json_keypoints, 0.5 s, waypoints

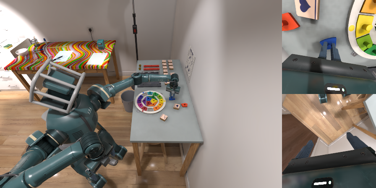R 398 -123 282, 0 0 -100, 0 100 0, 110. L 413 669 24, 0 0 -100, -99 -12 0, 13. Base. Camera 697 -232 967, -40 59 -70, 85 53 -4
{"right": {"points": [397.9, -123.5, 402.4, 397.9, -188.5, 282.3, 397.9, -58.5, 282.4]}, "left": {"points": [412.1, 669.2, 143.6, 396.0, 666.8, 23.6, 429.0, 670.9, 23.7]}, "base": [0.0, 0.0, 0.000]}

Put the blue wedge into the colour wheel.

{"right": {"points": [397.8, -123.5, 402.4, 397.8, -188.5, 282.4, 397.8, -58.5, 282.4]}, "left": {"points": [409.6, 667.9, 170.4, 400.1, 666.0, 50.4, 420.2, 669.2, 50.5]}, "base": [-0.1, 0.1, 0.000]}
